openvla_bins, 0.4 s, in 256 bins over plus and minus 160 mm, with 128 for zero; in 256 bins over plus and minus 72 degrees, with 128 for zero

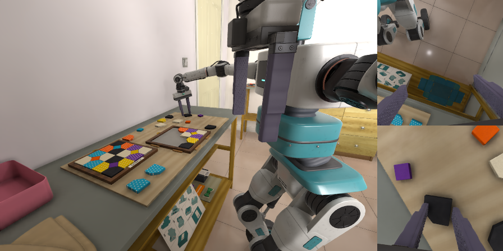R -18 -93 1264, 19 90 40, -90 33 -30, 46. L 113 -13 309, 3 94 35, 3 34 -94, 128. Base. Camera 1180, -4 -94 -34

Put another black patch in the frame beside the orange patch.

128 132 130 128 128 128 25 128 128 128 128 128 128 255 128 128 128
